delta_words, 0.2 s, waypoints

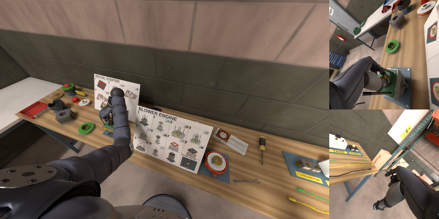R 744 498 -273, 33 94 8, 91 -34 23, 62, tips 15 -6 124, 15 99 125, 6 44 74, -10 40 66, -22 40 59. L -367 588 464, 2 100 -6, 95 0 30, 0, tips 16 -36 124, 16 -55 126, 7 -45 64, -10 -43 56, -22 -42 51. Base. Camera 1555, 0 73 69, 100 0 0

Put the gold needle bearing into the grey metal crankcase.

R right 1 down 1 near 2 tipaway 0 close 1t500500500i500500500m500500500r500500500l500500500 L up 6 near 1 ccw 1 open 1t499490497i501509497m500500501r500500500l500500501 B500500500
